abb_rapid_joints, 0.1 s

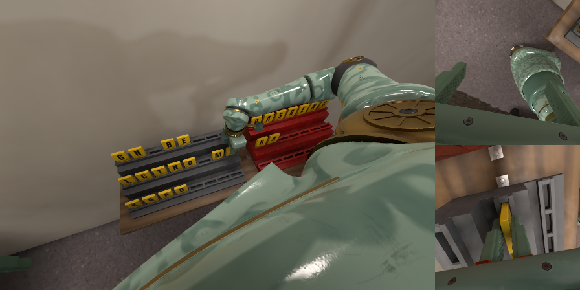R joints 60 66 -90 119 -142 83 -37, 332 -304 909, 0 0 -100, -94 33 0, 12. L joints 113 79 -119 135 115 -97 84, 312 328 1069, 0 0 -100, 0 -100 0, 110. Torso joints 431. Base. Head -38 56. Camera 94 -44 1456, 44 -34 -83, -61 -79 0
T_ROB_R: MoveAbsJ [59.7,66.3,-90.1,118.9,-141.7,83.2,-37.3], vmax, fine, tool0;
T_ROB_R: g_MoveTo 11.6;
T_ROB_L: MoveAbsJ [113.4,79.4,-119.2,134.8,115.0,-96.7,84.3], vmax, fine, tool0;
T_ROB_L: g_MoveTo 110.0;
Set_torso [430.8];
Set_base [0.0,0.0,0.0];
Set_head [-37.9,55.9];

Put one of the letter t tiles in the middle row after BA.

T_ROB_R: MoveAbsJ [59.7,66.3,-90.1,118.9,-141.7,83.2,-37.2], vmax, fine, tool0;
T_ROB_R: g_MoveTo 0.0;
Set_base [0.2,-0.2,0.0];
